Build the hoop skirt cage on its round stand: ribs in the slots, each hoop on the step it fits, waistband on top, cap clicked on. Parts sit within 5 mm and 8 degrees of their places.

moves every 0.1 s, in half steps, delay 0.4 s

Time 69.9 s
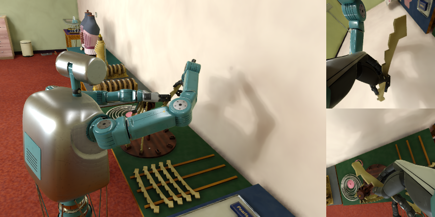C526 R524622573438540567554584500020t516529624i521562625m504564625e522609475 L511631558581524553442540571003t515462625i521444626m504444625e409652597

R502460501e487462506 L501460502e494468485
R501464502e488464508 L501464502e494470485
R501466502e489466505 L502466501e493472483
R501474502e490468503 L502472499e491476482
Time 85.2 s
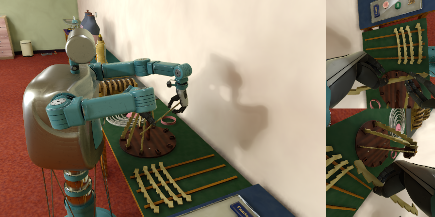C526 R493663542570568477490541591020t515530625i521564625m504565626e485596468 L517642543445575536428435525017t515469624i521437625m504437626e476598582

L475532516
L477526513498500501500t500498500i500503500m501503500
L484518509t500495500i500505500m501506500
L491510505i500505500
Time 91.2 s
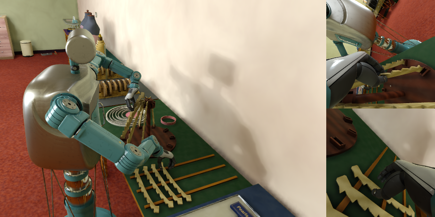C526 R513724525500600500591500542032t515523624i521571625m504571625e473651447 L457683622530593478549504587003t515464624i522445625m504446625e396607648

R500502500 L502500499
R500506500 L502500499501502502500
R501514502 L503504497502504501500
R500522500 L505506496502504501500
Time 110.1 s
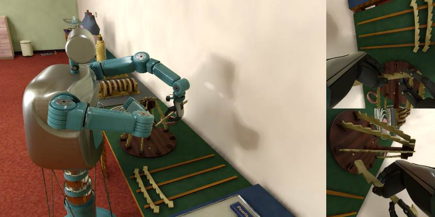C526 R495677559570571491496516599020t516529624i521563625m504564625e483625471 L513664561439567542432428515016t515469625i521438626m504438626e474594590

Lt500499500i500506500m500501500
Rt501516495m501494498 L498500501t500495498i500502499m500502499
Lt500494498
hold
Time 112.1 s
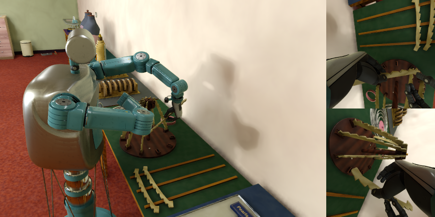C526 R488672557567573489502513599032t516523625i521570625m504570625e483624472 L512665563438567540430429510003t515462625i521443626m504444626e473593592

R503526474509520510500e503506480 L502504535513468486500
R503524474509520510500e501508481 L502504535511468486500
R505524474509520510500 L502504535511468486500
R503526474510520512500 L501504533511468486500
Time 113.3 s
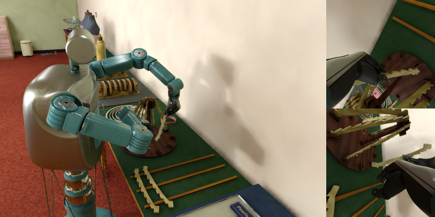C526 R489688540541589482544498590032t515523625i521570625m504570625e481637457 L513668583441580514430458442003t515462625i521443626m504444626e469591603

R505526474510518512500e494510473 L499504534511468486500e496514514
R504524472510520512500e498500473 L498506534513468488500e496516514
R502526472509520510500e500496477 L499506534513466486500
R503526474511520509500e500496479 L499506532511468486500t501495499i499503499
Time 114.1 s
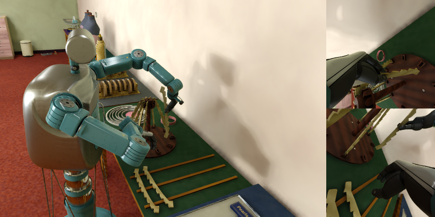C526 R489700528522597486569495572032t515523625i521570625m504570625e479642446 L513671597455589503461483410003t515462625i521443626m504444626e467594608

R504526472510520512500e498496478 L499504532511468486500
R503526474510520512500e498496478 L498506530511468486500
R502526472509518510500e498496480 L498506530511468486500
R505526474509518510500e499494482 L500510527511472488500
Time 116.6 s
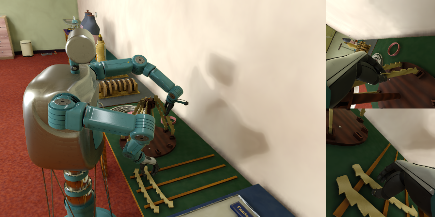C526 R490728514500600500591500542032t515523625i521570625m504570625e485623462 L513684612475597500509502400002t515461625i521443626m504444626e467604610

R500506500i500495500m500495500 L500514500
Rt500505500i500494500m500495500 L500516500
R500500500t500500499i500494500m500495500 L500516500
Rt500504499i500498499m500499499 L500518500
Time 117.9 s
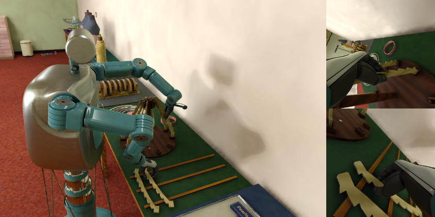C526 R490732514500600499591501542019t515530624i521563626m504564625e485626464 L513690611475597499506500400002t514461625i521443626m504445626e467608611

hold
L500498500
L500494500
L501490502
L500488500
L500488500
L500492500
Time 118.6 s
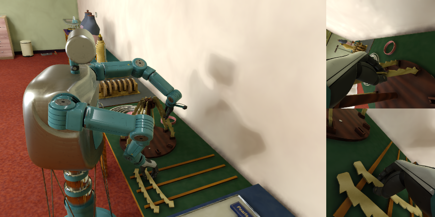C526 R490732514500600499591501542019t515530624i521564626m504564625e485626464 L512690611475597499506500400002t515462625i521444626m504445626e467608611

L500496500
L500498500
hold
hold
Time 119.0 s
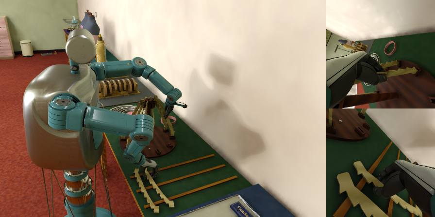C526 R490732514500600499591501542019t515530624i521564626m504564625e485626464 L513688611475597499506500400002t515462625i521444626m504445626e466607612

hold
L500502500
L502506499502498499500
L502508499502496499500
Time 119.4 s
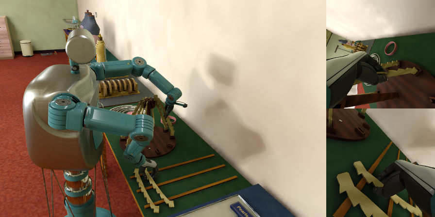C526 R490732514500600499591501542019t515530624i521564626m504564625e485626464 L513687611475597499506500400002t515462625i521444626m504445626e466607612

L500512500
L500514500
L501516502
L501516502
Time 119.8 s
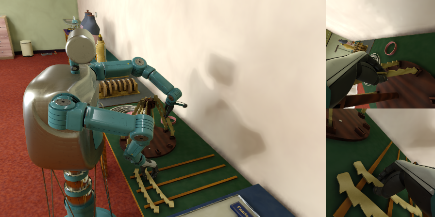C526 R490732514500600499591501542019t515530624i521564626m504564625e485626464 L513688611475597499507501400002t515462625i521444626m504445626e467607611

L500518500
L499516498
L500512500t499496499
L500506500
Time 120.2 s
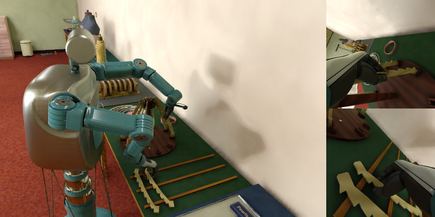C526 R490732514500600499591501542019t515530624i521564626m504564625e485626464 L513691612475597499507501400002t515462625i521444626m504445626e467610610

hold
hold
R500496500 Lt500496499i500502499m500501499
R500490500 Lt500499500i500501500
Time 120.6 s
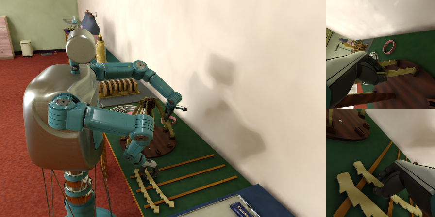C526 R490732514500600499591501542019t515530624i521564626m504564625e485626464 L513694612475597499507501400002t515462625i521444626m504445626e467611609

R497476497502500499500t500516495i500489496 L502498499t500501500i500499500m500499500
R499462496e508476479 L502496499t500501500i500498500m500499500
R502454499499498498500e509476472 L502492499t500502500i500498500m500498500
R504450505e507478473 L502486501t500503500i500497500m500497500
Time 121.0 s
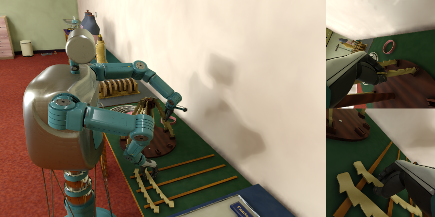C526 R490732514500600499591501542019t515530624i521564626m504565625e485625464 L513694611475597499507501400003t514462625i521444626m504445626e467611609

R506454513494492495500e504480484 L507470502t500506500i500495500m500495500
R509460518491488490500e501486498 L511452503t501506500i500495500m500494500
R513466523488484487500e502490506 L514442498500504500500t501504499i500497500m500496500
R514468525487482485500e501492510 L515442487501508502500
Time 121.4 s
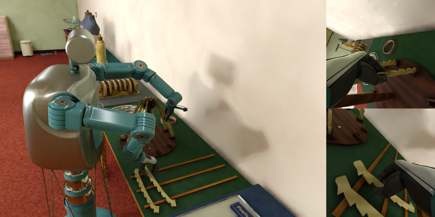C526 R490723514500600499590500543019t514530624i521563625m504565626e486620459 L513693611475597499507501400006t514464625i521442626m504443626e467610609

R514468527487482483500t503516496m500493497e500494513 L513446467497518505500
R514468527487482485500e500496513 L511452447496528507500
R514468527485482486500e500496513 L508458435497534509500
R516468527485482484500e499496511 L508460429497536511500
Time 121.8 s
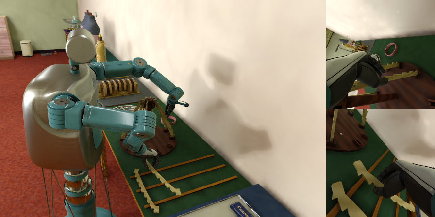C526 R493715518508599493586497551019t514530624i521563625m504565626e487618459 L516683611475597499506501400017t515469625i521437626m504437626e467604610

R514468527487480485500e499498511 L510460426495538512500
R514470525487480485500e498500509 L508460427495538512500t500499500e511472467
R514470527487482485500e498500509 L508462427495536510500e511472466
R514470527487482485500e498500513 L508460427495536510500
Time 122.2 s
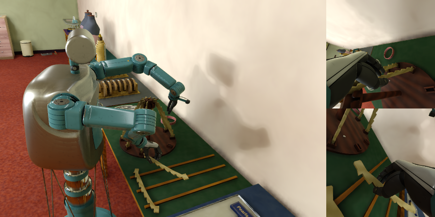C526 R497708524521597485578493563019t514529624i521563625m504564625e487617462 L518673600470595503485498401018t515470624i521437626m504437626e469598605

R514470525487482485500e499492517 L508462427495538512500
R516468525487482483500e499490517 L508460427495538512500
R514468525485482484500e498496513 L508460427495536510500
R514468527485482486500e498502509 L508460427495536510500
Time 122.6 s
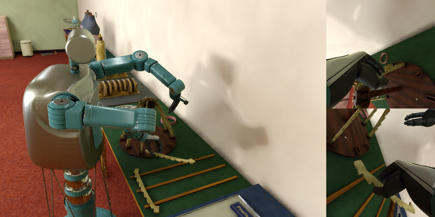C526 R500701529534592479567492574019t514529624i521563625m504564625e486617464 L519664584464593509458493409017t515469624i521437626m504437626e471592598

R516470525487482485500e499502504 L508462427495538510500
R516472525487482485500e499504504 L508462427495538512500
R516470525487480485500e498502507 L508460427495538512500
R514470525487480485500e498504507 L507460425495538510500
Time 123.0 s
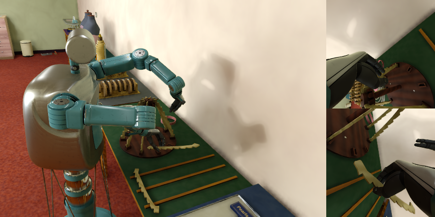C526 R504694534548584475555493583019t514529624i521563625m504564625e486615467 L521655569460590516436485425017t515469624i521437626m504437626e473588590

R514470525487482483500e498504507 L508460427495536510500
R514472525487482483500e498506507 L506462429495536510500
R516470525487482485500e499504504 L509466437495538510500
R516470525485482486500e499504502 L511472453497538509500
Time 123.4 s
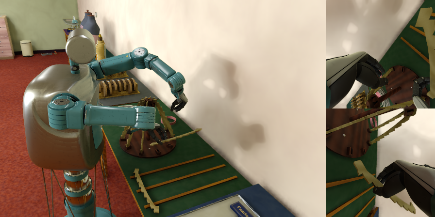C526 R508687540560576475543496590019t514529624i521563625m504564625e486616468 L522647553458587525419477446017t515469624i521437626m504437626e474585580

R516470525485482486500e499504502 L518484482499538511500
R516470525487482485500e499502502 L524496510499538511500
R516472525487480485500e499504502 L527506528497538509500
R515470523487482483500t503517495i499491497e499502502 L529508533498536509500
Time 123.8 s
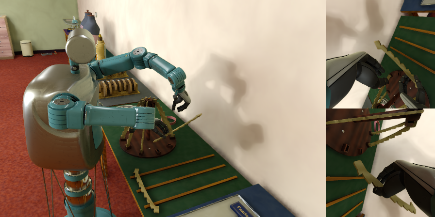C526 R511681545571566477530501595019t514529624i521563625m504564625e485617469 L524639539460585533409469472017t515469624i521437626m504437626e473583571

R514472521487484485500e499498504 L526508532498534509500
R512476519488484489500e500492506 L523506529500532508500
R508482514493490492500e501492504 L514504521500522506500
R504490507496494495500e501496502 L507504510499512502500
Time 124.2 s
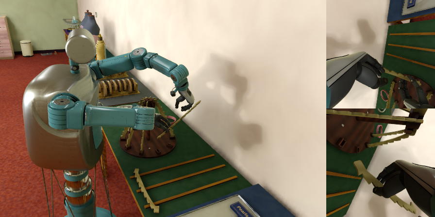C526 R515674551581555481517509598019t514529624i521563625m504564625e485617470 L530638542465583543408462498017t515469624i521437626m504437626e474584574

L503502503
hold
hold
L501504502501500502500
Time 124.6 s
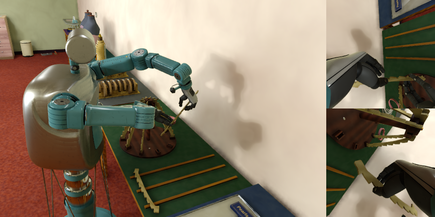C526 R517669554587547485509515599019t515529624i521563625m504564625e485616471 L534640548469582549411457516017t515469624i521437626m504437626e474586577

L500508506501500504500
L498520513498498509500
L497532520497498511500
L494538523497500511500
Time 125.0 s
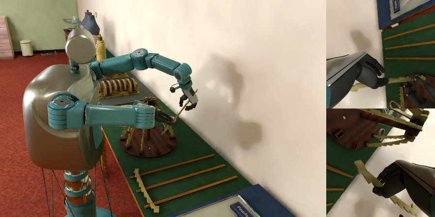C526 R517669554587547486508515599019t515529624i521563625m504564625e485616471 L534640548470582549411457517017t515469624i521437626m504437626e474586578

L490536524
L485532521
L485528519t500498500i500504500m500504500
L491518511t500496500i500506500m500506500
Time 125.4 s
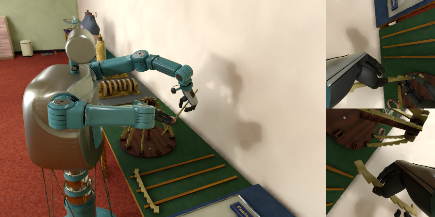C526 R517669554587547486508515599019t515529624i521563625m504564625e485616471 L533645551464580548414451517017t515469624i521437626m504437626e475590579

L495510506t500496500m500506499
Lt500496500i500506499m500506499
Lt500496500i500506500m500506500
Lt500496500i500505500
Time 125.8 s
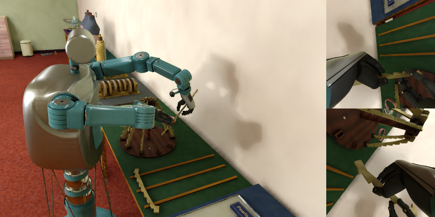C526 R517669554587547486508515599019t515529624i521563625m504564625e485616470 L530651555463580548415450517014t515468624i521439626m504439626e475592585

Rt501517495 Lt500499500i500503500m501500500
Lt500497499i500501499m501500499
hold
Rt501513496i500493498m500496498
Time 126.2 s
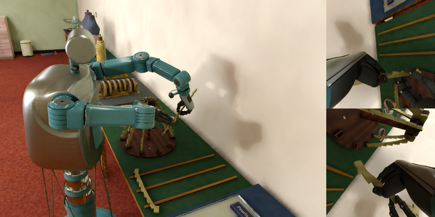C526 R517669554587547486508515599019t515529624i521563625m504564625e485616471 L530652556463580548415450517004t515464625i521445626m504446626e475592586

Rt500504499i500498499m500498499
R498498501t500499500i500501500m500501500
Rt500499500i500501500m500501500
R496498501t500498500i500502500m500502500
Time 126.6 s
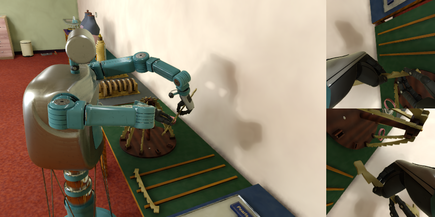C526 R517669554587547486508515599020t515529624i521563625m504564625e485616471 L530652556463580548415450517003t515464624i521445626m505445625e475592586

R494498502t500498500i500502500m500503500
R488494503t500494500i500506500m500506500
R474486504t500492500i500509500m500509500e499508502
R459482504501502502500t500498500i500503500m500502500e497514503
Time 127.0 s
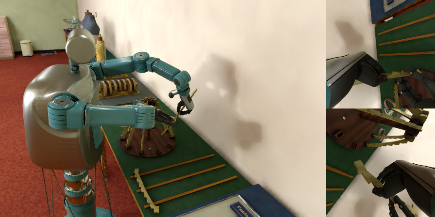C526 R517669554587547486508515599024t515527625i521565625m504566625e485616471 L530652556463580548415450517003t515464624i521445626m505445625e475592586

R455490497506508505500e497516503 L499502502500498500500
R457502488509514510500e498514501 L496504507501494498500
R465520475515520514500e500514494 L491510517502484493500
R473534464518524518500e500514487 L487512527500474487500
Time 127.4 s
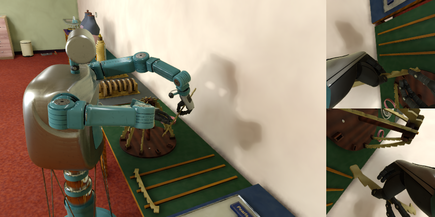C526 R512666555587548485509515599037t515521625i521572625m504573625e485617471 L530652556463580548415450517003t515464624i521445626m505445625e475592586

R476540459518526520500e499518484 L485516534502470485500t501498499
R476540461518528520500e499520484 L482518539503466482500
R476542459519528522500e501522481 L480520539503464482500
R476542459521526521500e500522477 L480520539501466483500e489494533
